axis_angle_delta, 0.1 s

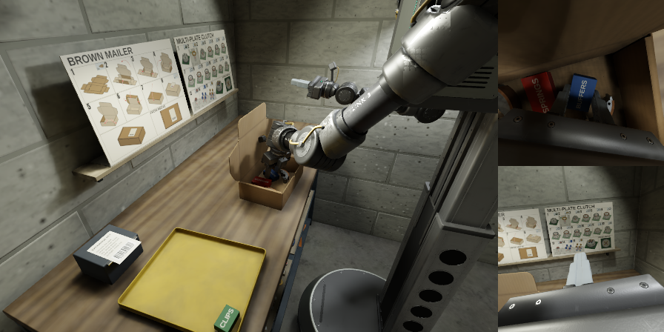R 432 -323 348, 98 -15 11, -16 -98 13, 0. L 466 -121 23, 23 -15 -96, -57 -82 -1, 38. Base. Camera 245 743 604, 30 -80 -52, -94 -33 -3

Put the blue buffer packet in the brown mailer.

right position: 0.0 0.0 0.0; rotation: 0.34 0.85 -0.40 0.1
left position: 0.0 0.1 -0.1; rotation: 0.08 -0.06 0.99 0.4; gripper: 5.3
base: 0.0 0.0 0.0
